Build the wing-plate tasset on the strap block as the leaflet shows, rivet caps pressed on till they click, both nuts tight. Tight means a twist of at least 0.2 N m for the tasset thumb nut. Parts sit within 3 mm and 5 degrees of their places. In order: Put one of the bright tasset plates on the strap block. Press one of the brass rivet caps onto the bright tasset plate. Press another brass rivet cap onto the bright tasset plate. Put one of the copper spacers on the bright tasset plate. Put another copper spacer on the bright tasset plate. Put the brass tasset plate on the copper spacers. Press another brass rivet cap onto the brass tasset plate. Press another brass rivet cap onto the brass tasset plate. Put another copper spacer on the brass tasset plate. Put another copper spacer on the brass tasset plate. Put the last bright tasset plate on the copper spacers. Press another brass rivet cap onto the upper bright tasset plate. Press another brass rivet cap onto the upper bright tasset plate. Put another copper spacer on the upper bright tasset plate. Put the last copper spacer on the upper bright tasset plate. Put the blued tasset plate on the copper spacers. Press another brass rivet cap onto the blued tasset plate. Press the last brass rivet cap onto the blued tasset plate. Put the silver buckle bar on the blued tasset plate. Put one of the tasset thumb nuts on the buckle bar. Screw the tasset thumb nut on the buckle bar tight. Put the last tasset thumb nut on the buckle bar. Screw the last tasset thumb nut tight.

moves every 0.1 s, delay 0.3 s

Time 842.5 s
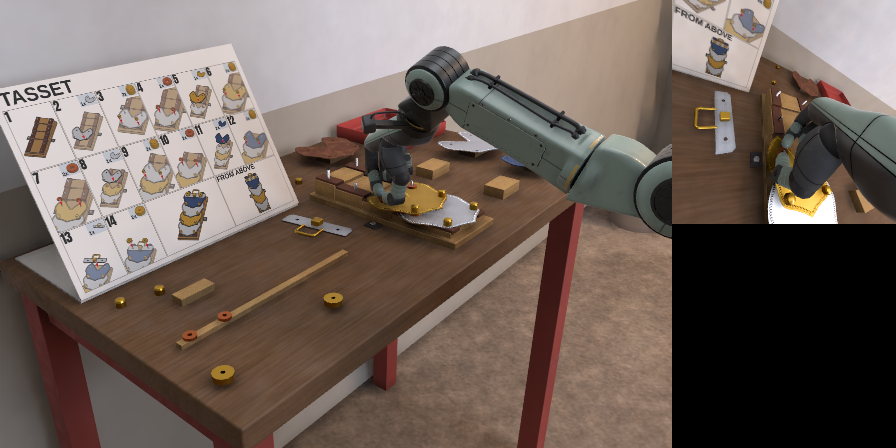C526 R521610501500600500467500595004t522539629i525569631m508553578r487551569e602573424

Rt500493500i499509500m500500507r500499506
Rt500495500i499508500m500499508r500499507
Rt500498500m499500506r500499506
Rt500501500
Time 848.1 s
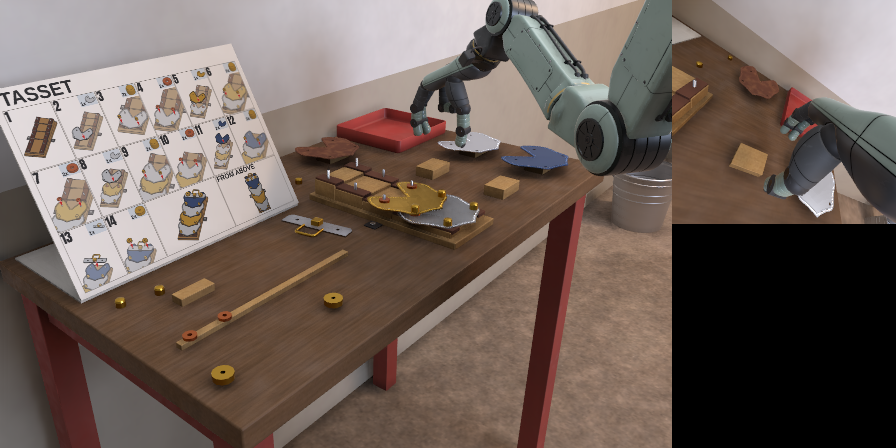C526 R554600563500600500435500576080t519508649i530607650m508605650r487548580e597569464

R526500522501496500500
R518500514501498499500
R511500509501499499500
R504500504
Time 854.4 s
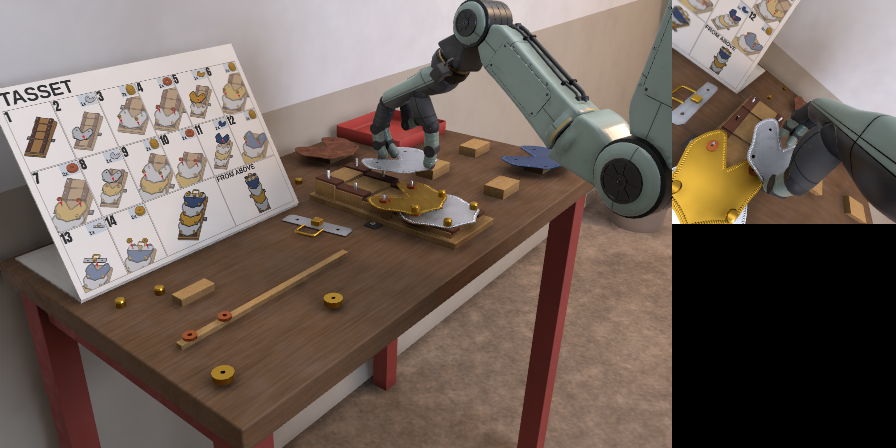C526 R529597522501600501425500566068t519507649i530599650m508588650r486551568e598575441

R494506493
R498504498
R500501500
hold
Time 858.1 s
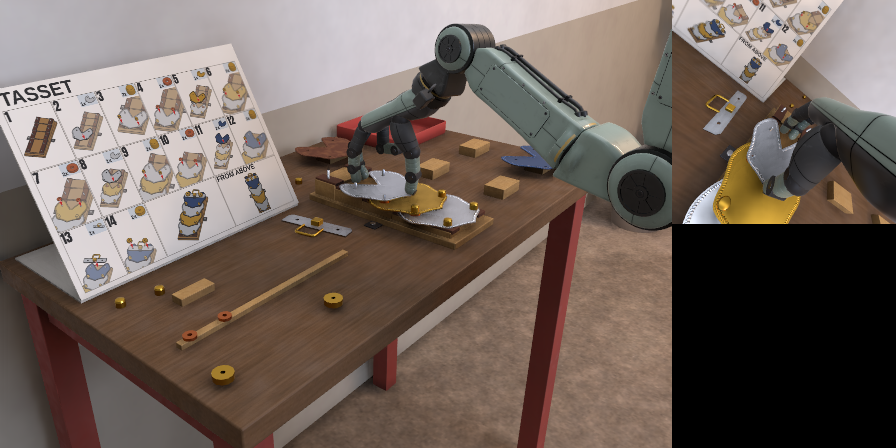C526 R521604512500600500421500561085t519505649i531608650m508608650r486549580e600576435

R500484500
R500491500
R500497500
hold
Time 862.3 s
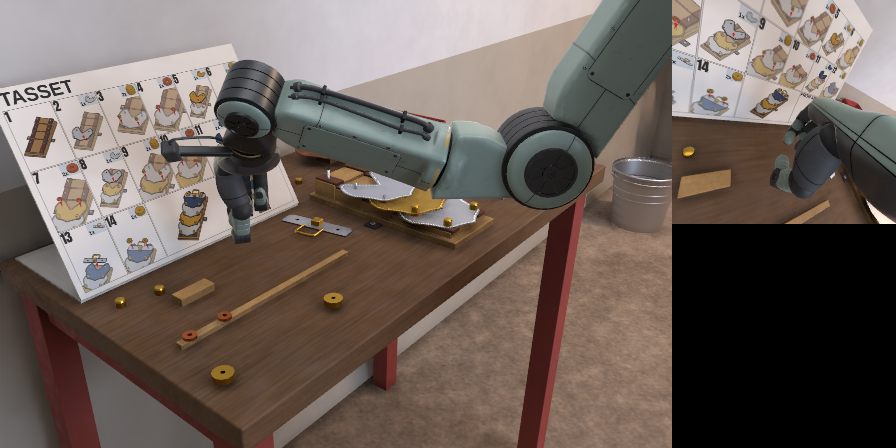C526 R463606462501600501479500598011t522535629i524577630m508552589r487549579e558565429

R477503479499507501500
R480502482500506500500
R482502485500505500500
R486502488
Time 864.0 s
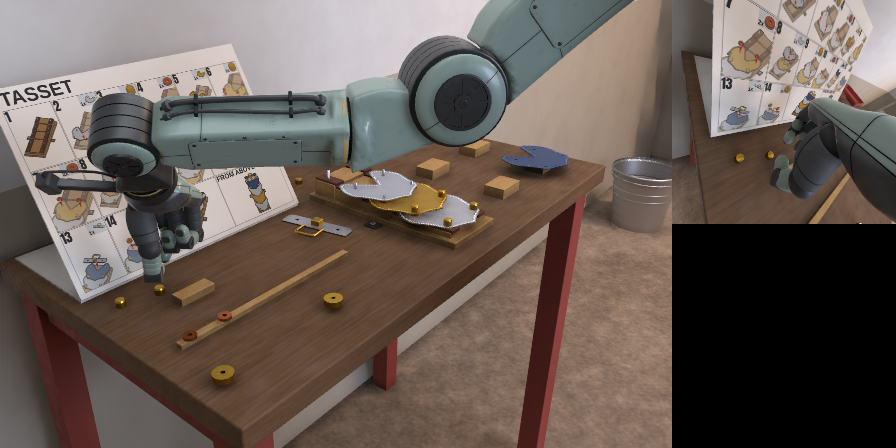C526 R442610443500600500501500600012t522534629i524578630m508552590r487549579e530542420

R499514500t500505500i500495500
R500509500
Ri500495500
Ri501495500
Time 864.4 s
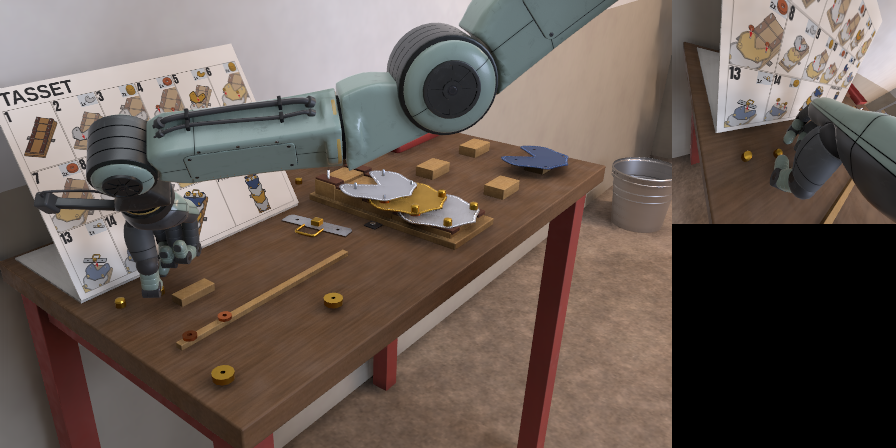C526 R441617443501600500501500600010t522535629i524577630m508552590r487549579e527538420

Rt500501500i501495500
Rt500502500i501495500
Rt500504500i500495500
Rt500501499i500499499
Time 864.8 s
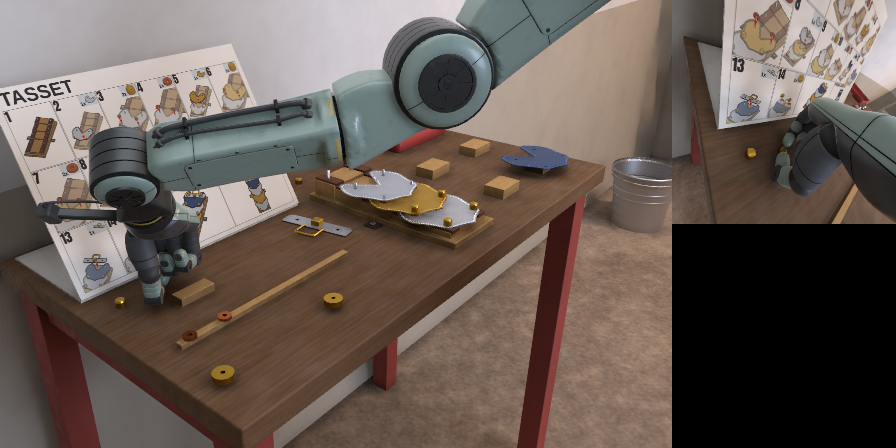C526 R440618443500600500501500600004t522539629i524571631m508552590r487549579e527538420

Rt501505497i501496497m500500497r500500498
Rt501509495i502492495m500499496r500500496
Rt501510495i502491495
Rt501511495i502489494m500500496r500500497
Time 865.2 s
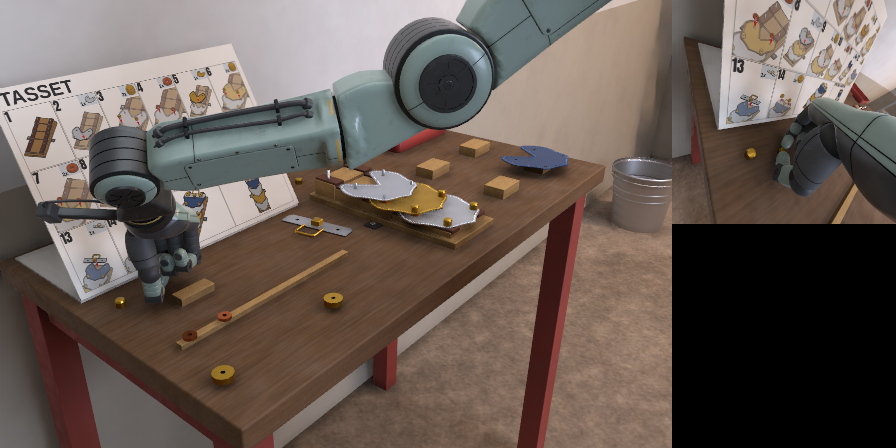C526 R440618443500600500501500600000t522541629i524568631m508552590r487549579e527538420

R500499501m500500496r500500497
R500493501m500500496r500500497
R501487501i501489494m500500496r500501497
R506485505m500500496r500501497
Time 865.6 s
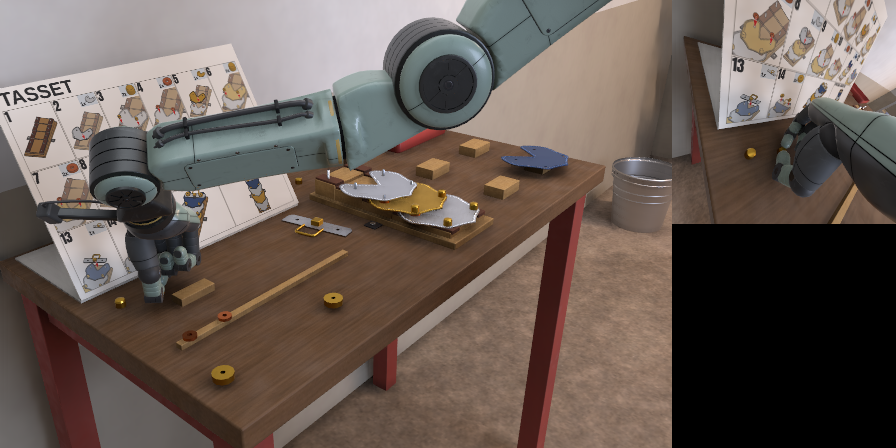C526 R440618443500600500501500600000t523541628i526568630m508552585r487549575e527538420

R513486510500498500500
R516486512m500501497r500501497
R520488515500497500500
R525492520500496500500
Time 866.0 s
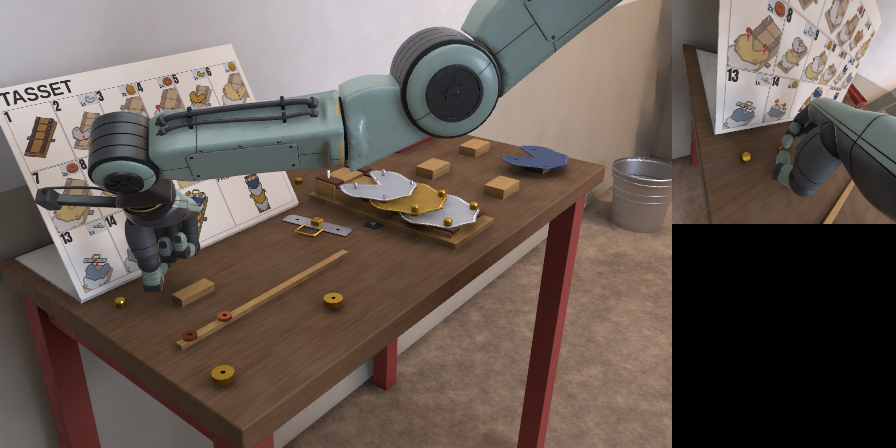C526 R441613444500600500501500600000t523541629i525567631m508552580r487550571e530542421

R530496524500496500500m500501499r500501498
R535498527500495499500
R539498531500494499500
R541498533501493500500
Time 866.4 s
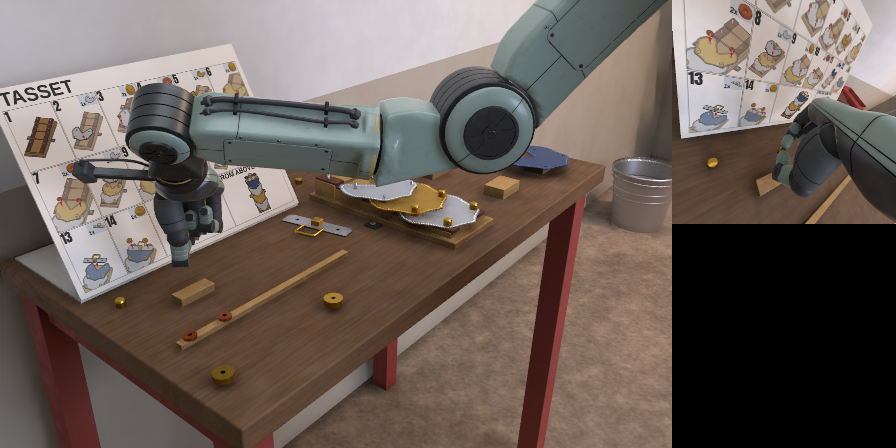C526 R450608451500600500496500600000t523541629i525567631m508553577r487550569e542554424

R542498533501493500500
R541498532500493499500
R541498532500493499500
R541498532501493500500
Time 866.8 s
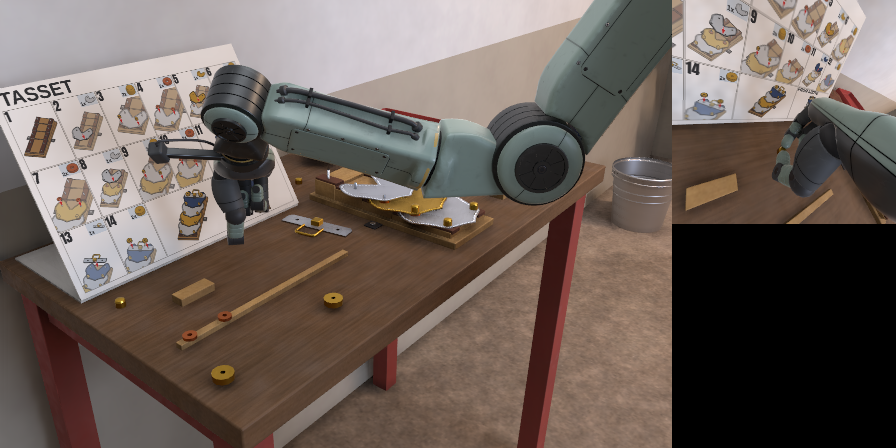C526 R467607464499600500487500599000t523541629i525567631m508554576r487551567e560565430

R541497532501492500500
R541497532500493499500
R541497532500493499500
R540498532501493500500
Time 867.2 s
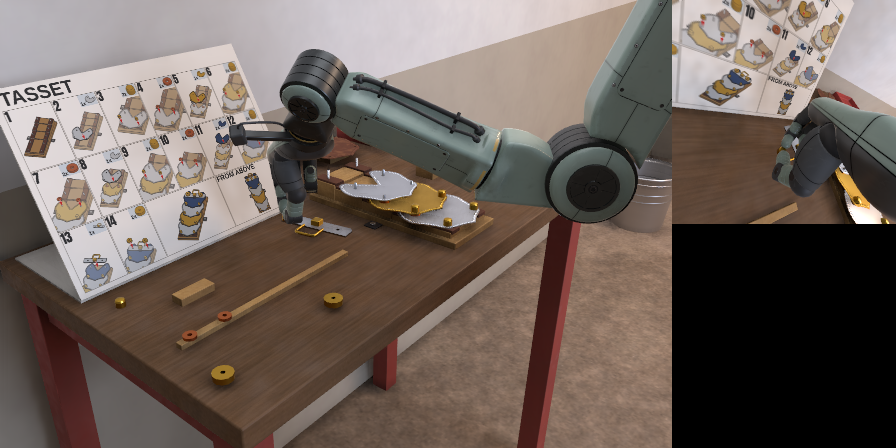C526 R485606478500600500476500597000t523541629i525567631m508554576r487551567e577572433

R541498532501493500500
R541497532500494500500
R541497532500494500500
R540497532501494500500
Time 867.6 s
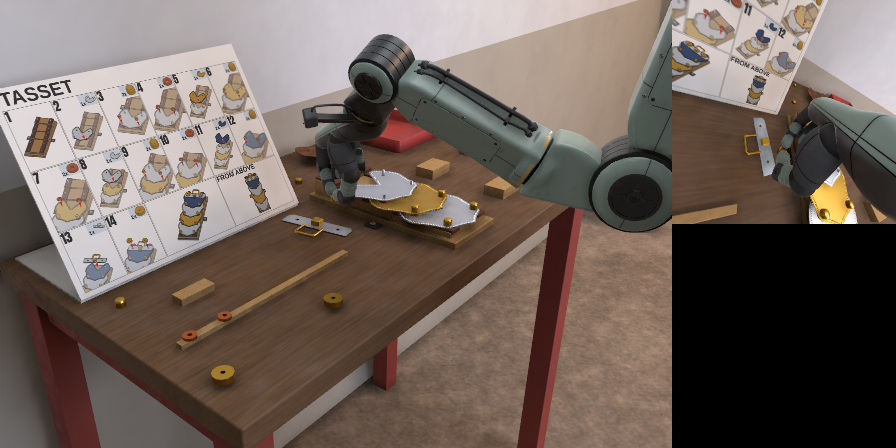C526 R503604492500600500465500594000t523541629i525567631m508554576r487551567e592575433

R538498530501495500500
R533500526501496499500
R527502521
R517504514501499499500
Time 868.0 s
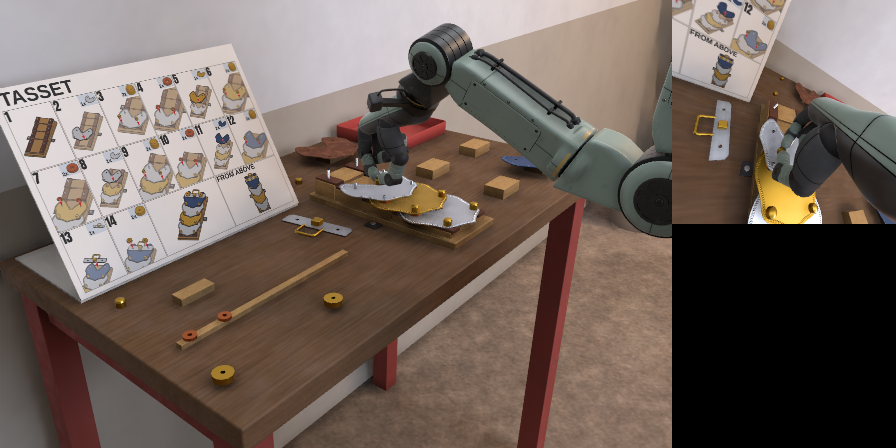C526 R523603508499600499455500589000t523541629i525567631m508554576r487551567e602576431

R508506507
R503505502500500500500
Rt501508496i501491495m500500499
Rt500505498i500494497
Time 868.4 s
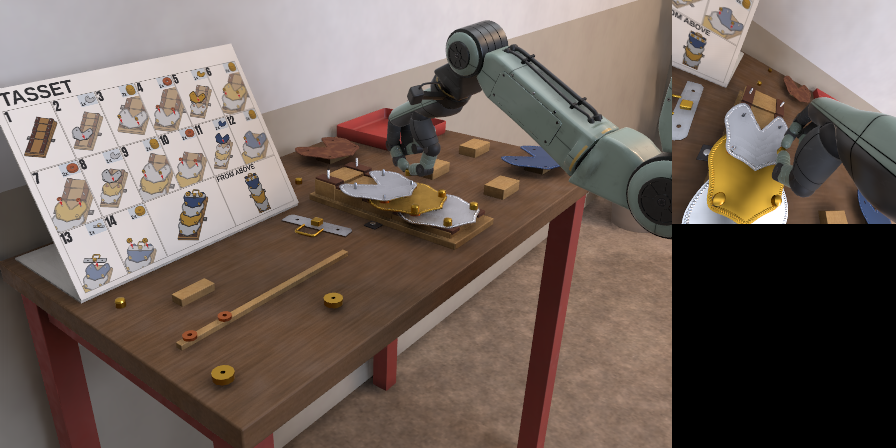C526 R533604516500600500452500588000t523541629i525567631m508554576r487551567e604576430

Rt500504498
hold
R500502500
R500504500
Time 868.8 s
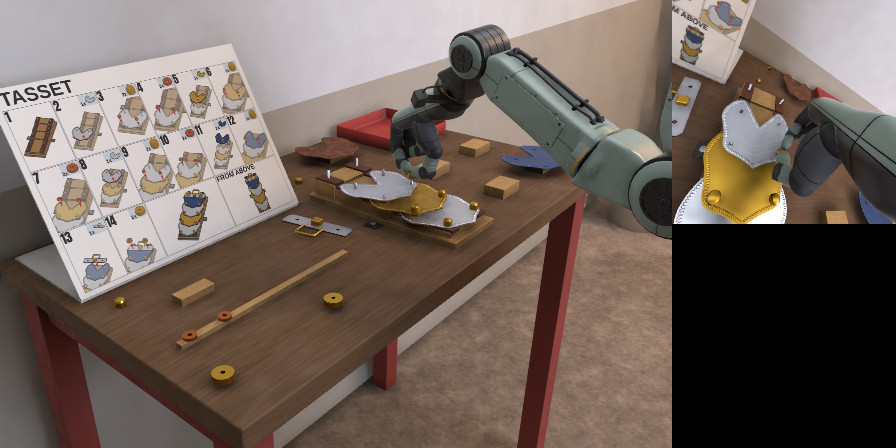C526 R534605516500600500452500587000t523541629i525567631m508554575r487551567e604577430

R500504500
R500503500
R500503500
R500503500
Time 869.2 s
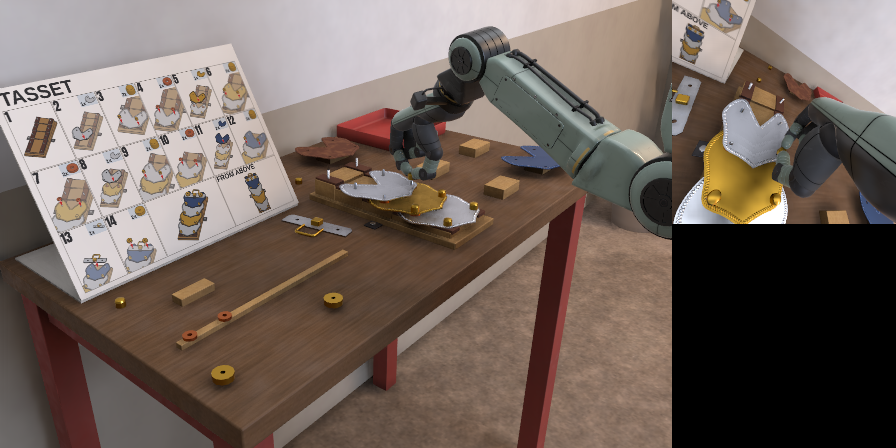C526 R534606516500600500452500587000t523541629i525567631m508554575r487551567e604577430

R500502499
R500501499
Rt500505498i501494497
Rt501506498i502493496
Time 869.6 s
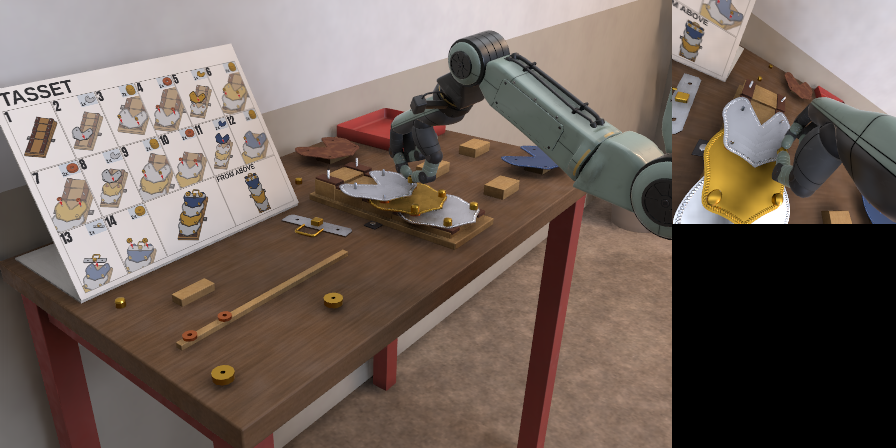C526 R534607517500600500452500588000t523541629i525567631m508554575r487551567e605577429

Rt501508497i502492495
R500502500t501509496i502490494
R500505500t501510495
R500506500
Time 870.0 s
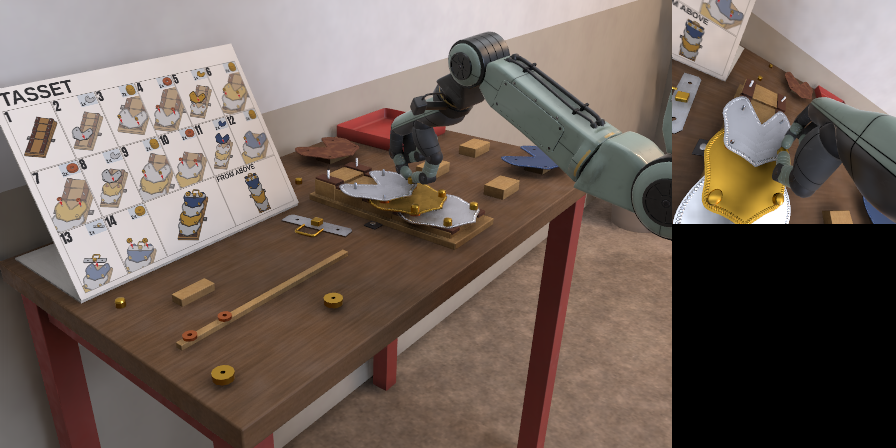C526 R534608516500600500452500588000t522541629i525567631m508554575r487551567e605577429

R500508499
R500508499t501511496i502489494
R500508499
R500506499
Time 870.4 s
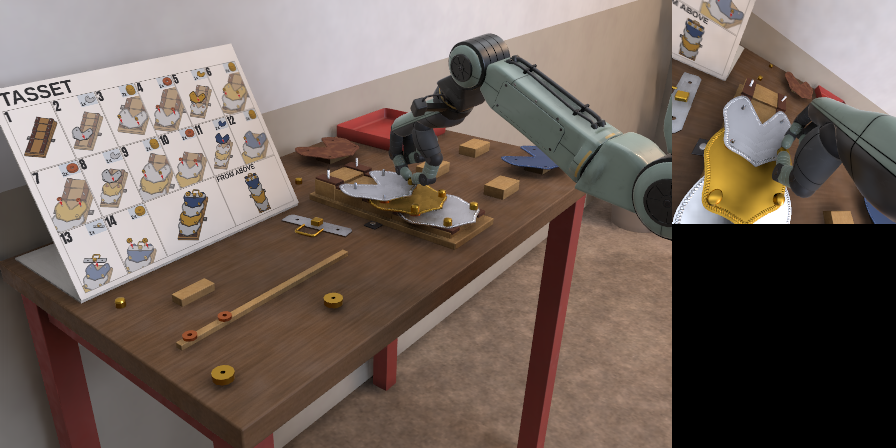C526 R534608517500600500452499588001t522541628i525567630m508554575r487551567e605576429

R500503499
R500500499
R500498499
R500497499
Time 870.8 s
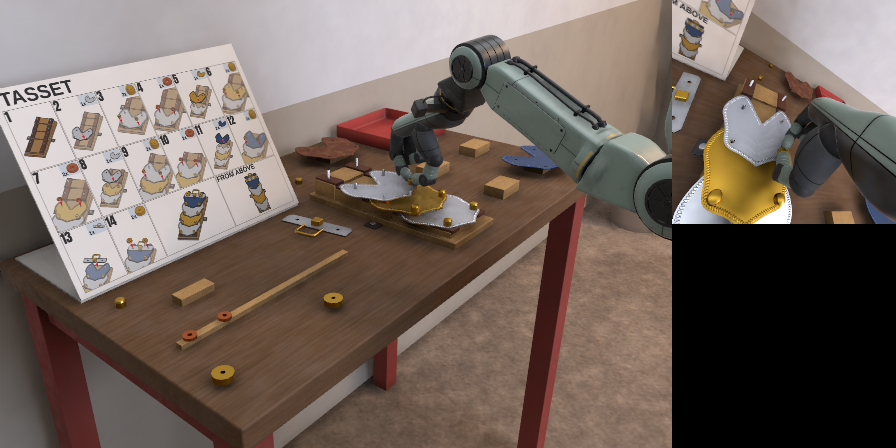C526 R534608517499600500452500588000t522541629i525567630m508554575r487551567e605577429

hold
hold
Rt502509495i502490494
Rt501504498i501496498
Rt500499500i500501500
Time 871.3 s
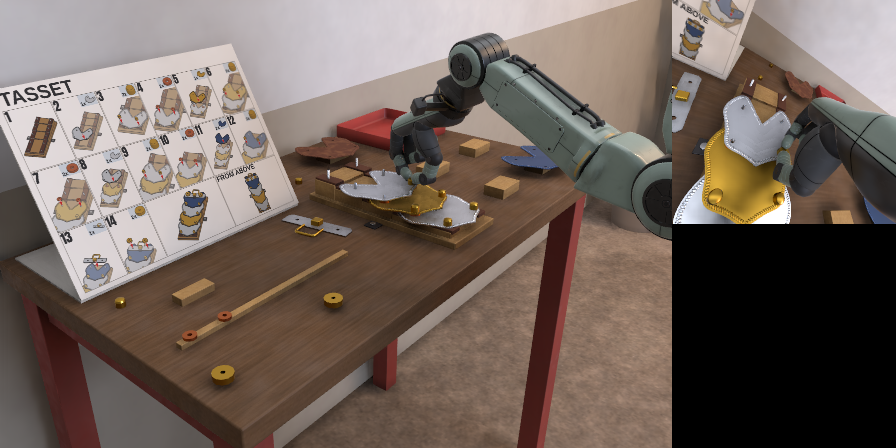C526 R534608516500600500452500587000t522542629i524568631m508554575r487551567e605577429

hold
Rt500498500i500501500
Ri500501500
Rt500497500i500503500
Rt500495500i499507500m500499505r500498504
Rt500493500i499509499m500498508r500497507
Rt500496499i499506499m500499510r500498509
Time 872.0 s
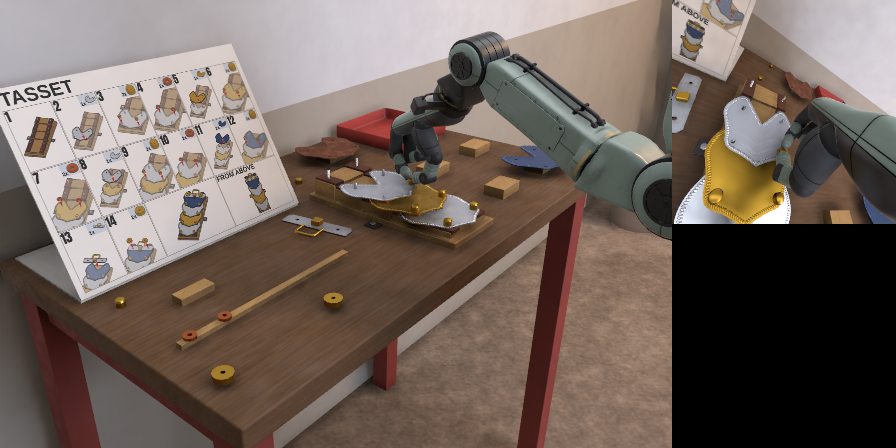C526 R534607516500600500452500587002t522540629i524569631m508554575r487551567e605577429

Rt500499500m500500508r500499507
Rm500501506r500500505
Rr500500503
R500499500
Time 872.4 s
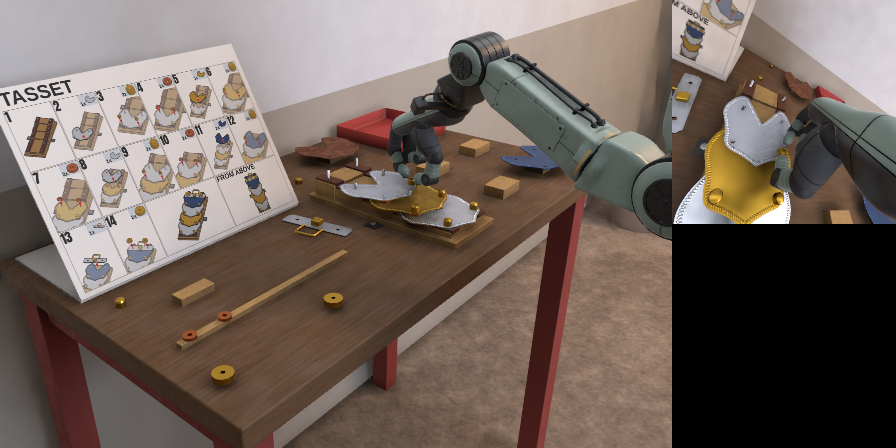C526 R534607516500600500452500588012t522534629i523578630m508552583r487548574e605577429

Rm500500501r500500501
hold
R500499500
R500494500
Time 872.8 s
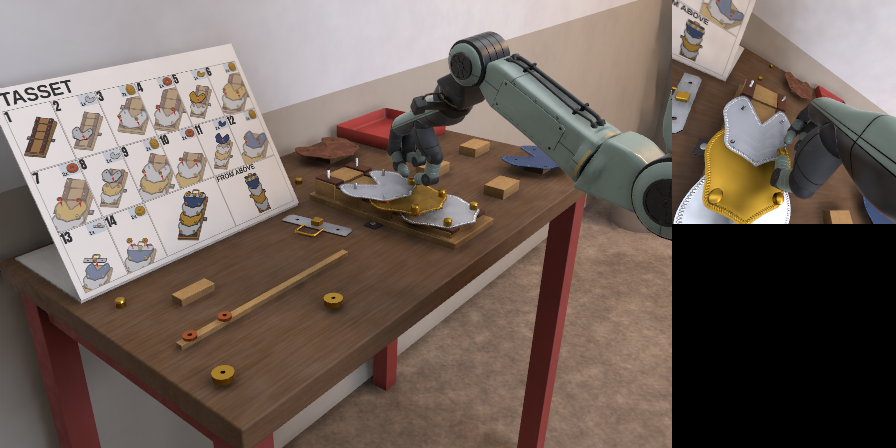C526 R534607516500600500452500588012t522535629i523578630m508553589r487548579e605577429

R499488501
R489483506
R476482513
R464488519
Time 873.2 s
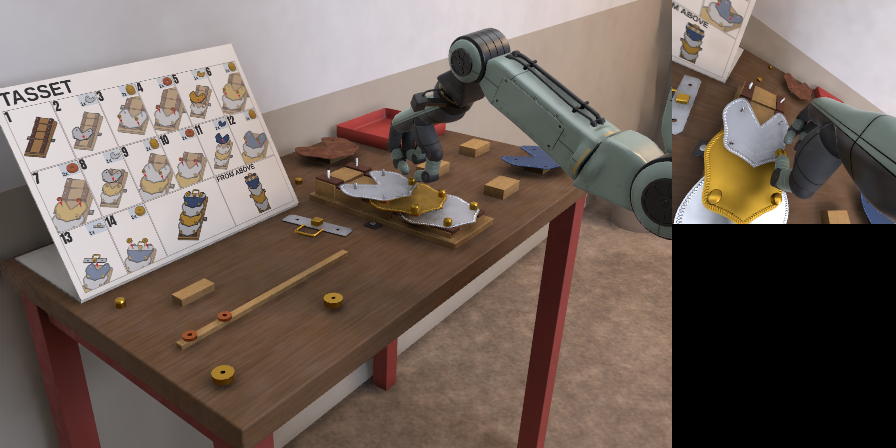C526 R534605516500600500452500588012t522535629i523578630m508552589r487548579e604577429

R457496523
R455500524
R456502524
R456503524
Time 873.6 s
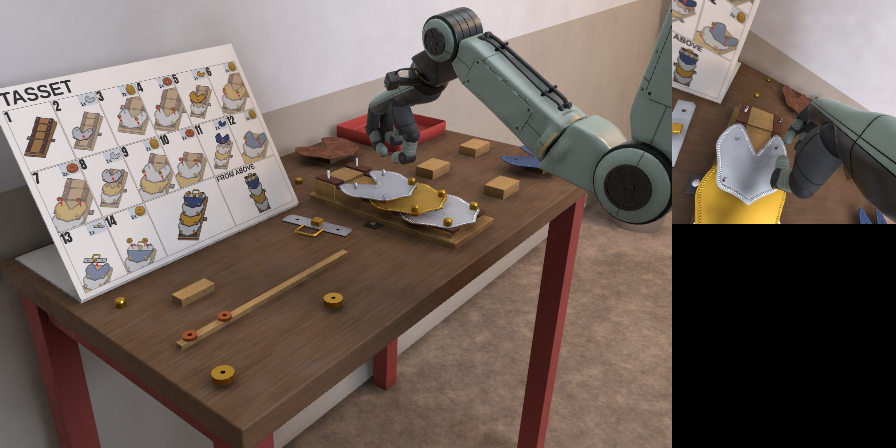C526 R519600524500600500452500588012t522535629i523578630m508552589r487548579e592575442

R456503524
R456504523
R458507522
R467512518
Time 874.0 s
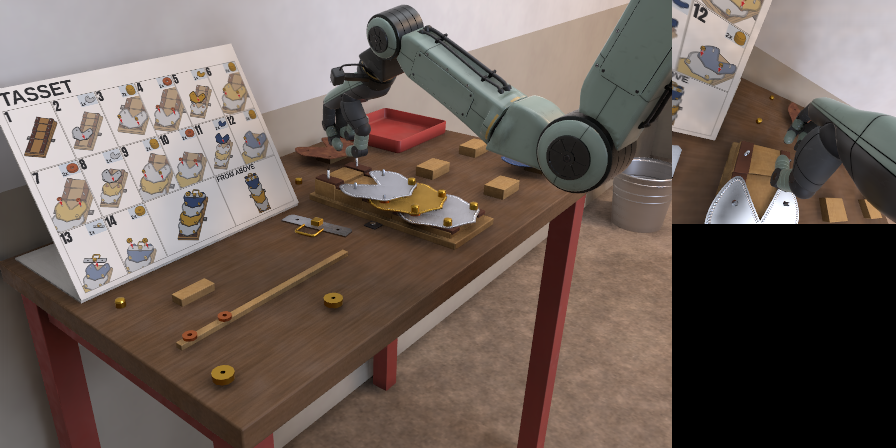C526 R502601534501600499452501588012t522535629i523578630m508552589r487548579e581570452

R478516512
R489516506
R497513502
R501507500
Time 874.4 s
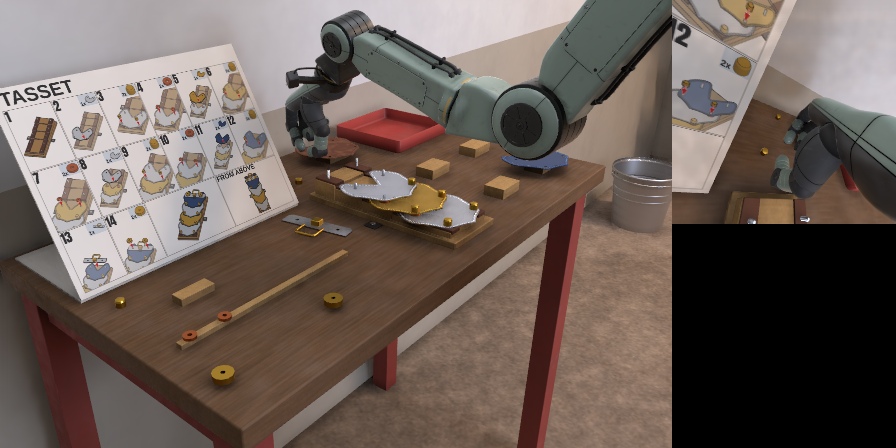C526 R485606543501600499452501587012t522535629i523578630m508552589r487548579e567562463

R501503500
hold
hold
R498505499
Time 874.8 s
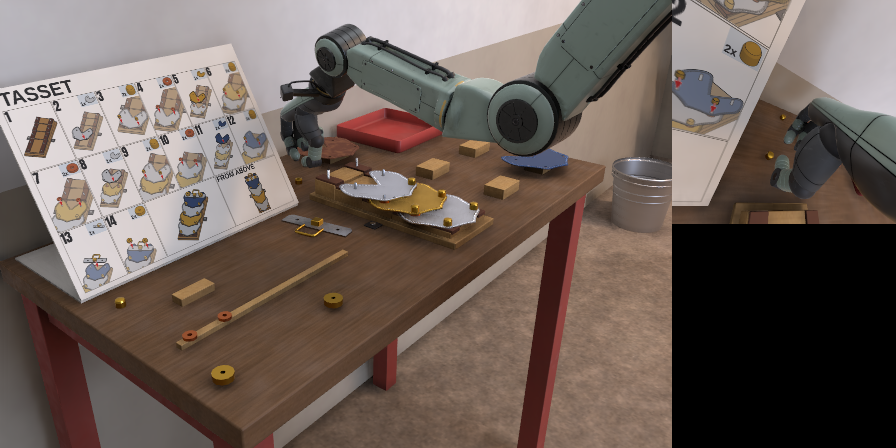C526 R484609543500600500452500587012t522535629i523578630m508552589r487548579e567562463

R497511497
R497516497
R498518499t500501500i500498500
R499515499t501505499i501495500
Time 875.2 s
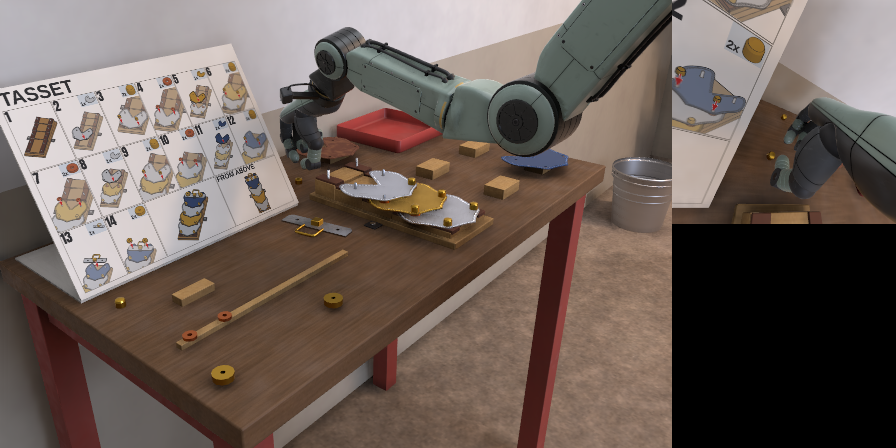C526 R484612543500600500452500587012t522535629i523578630m508552589r487548579e567562462

R500509500
R500504500t500503500i500495500
Rt500501500i500495500
Rt500501500i501495500
